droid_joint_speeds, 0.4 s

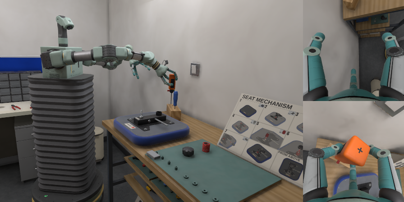R joints 100 1 -111 48 -117 49 -61, 806 9 256, 74 16 -65, 29 -95 9, 44, tips 0 -38 146, 22 14 145, -24 11 145. L joints 62 61 -38 113 -132 103 -108, 536 305 266, 50 -31 -81, -51 -86 1, 142, tips 0 82 147, 71 -41 147, -71 -41 147. Torso joints 414. Base. Camera 768 -1505 479, -7 97 -24, 100 8 3

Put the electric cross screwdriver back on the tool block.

[-0.12, -0.20, 0.07, -0.43, 0.15, -0.03, -0.29, 0.80, 0.000, 0.000, 0.000, 0.000, 0.000, 0.000, 0.000, 0.000, 0.000, 0.00, 0.00, 0.00, 0.01, 0.00, 0.00, 0.00, 0.00, 0.000, 0.000, 0.000, 0.000, 0.000, 0.000, 0.000, 0.000, 0.000, 0.000, 0.000, 0.000, 0.000]
